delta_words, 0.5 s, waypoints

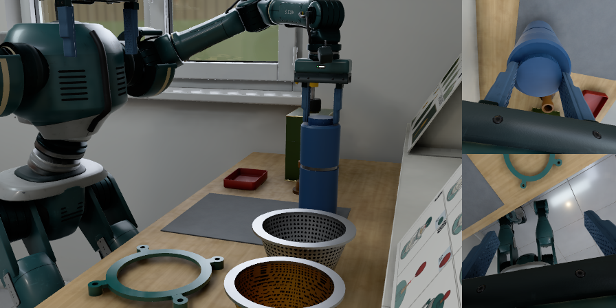R -207 21 822, 0 100 0, -61 0 -79, 110. L 191 172 1054, -1 100 0, -93 -1 36, 53. Base. Camera 399, 0 23 97, 100 1 0

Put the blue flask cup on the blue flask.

R right 1 tipaway 0 L right 1 down 7 away 1 cw 60 close 9 B500500500
